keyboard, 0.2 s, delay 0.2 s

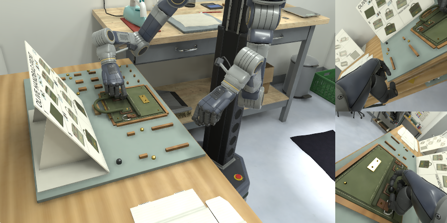R -171 619 1033, 0 100 1, 40 1 -91, 7, tips 11 32 105, 24 63 107, 6 45 66, -10 42 59, -22 41 53. L 149 565 792, 0 100 0, 87 0 49, 10, tips 18 -29 107, 17 -65 108, 7 -43 74, -10 -40 66, -21 -39 60. Base. Camera 640, 2 55 84, 100 -4 0

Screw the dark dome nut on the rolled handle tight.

R> x7 thumb 5 5 -1 index -4 -5 -1 little 0 0 1
